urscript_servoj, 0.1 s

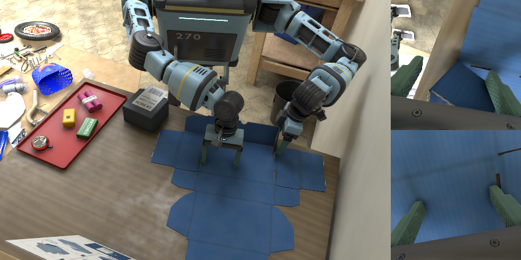R joints 120 -8 -104 54 -90 76 -108, 597 72 16, 18 -3 -98, -14 -99 0, 90. L joints 97 52 -66 100 88 -93 127, 511 267 38, -3 -20 -98, 99 -14 -1, 88. Torso joints 395. Base. Camera 1291 -36 906, -68 2 -73, -2 100 5
servoj([2.0905, -0.1482, -1.8175, 0.9431, -1.5644, 1.3293, -1.8920]) # right
rq_move(46) # right
servoj([1.6862, 0.9124, -1.1442, 1.7435, 1.5405, -1.6204, 2.2174]) # left
rq_move(50) # left
set_torso([0.395])
set_base([0.000, 0.000, 0.0000])

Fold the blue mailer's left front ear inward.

servoj([2.0643, -0.1520, -1.8313, 0.9298, -1.5727, 1.3095, -1.9032]) # right
rq_move(47) # right
servoj([1.6931, 0.8583, -1.1528, 1.7443, 1.5279, -1.6170, 2.2676]) # left
rq_move(104) # left
set_base([0.000, 0.000, 0.0002])
